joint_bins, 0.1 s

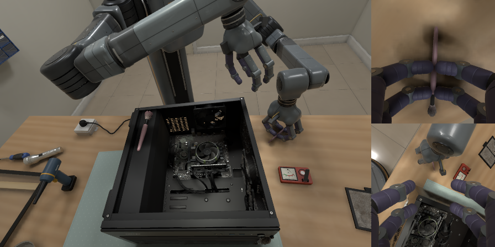R joints 85 50 -72 115 -98 88 -106, 540 -49 300, 30 16 -94, 94 -19 27, 56, tips 22 -37 176, 22 38 176, -22 38 176, -22 -38 176. L joints 41 24 -47 82 -139 92 -142, 640 60 -1, 11 0 -99, -99 -1 -10, 2, tips 22 11 155, 22 -9 156, -22 -10 156, -22 11 155. Torso joints 609. Camera 836 -461 681, -59 29 -75, 59 79 -16

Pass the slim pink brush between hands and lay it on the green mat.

127 128 128 126 128 127 134 80 128 124 128 128 131 128 128 131 128 128 125 128 126 131 131 134 129 128 130 0 128 128 128 128 128 128 128 128 128 128 128 128 129
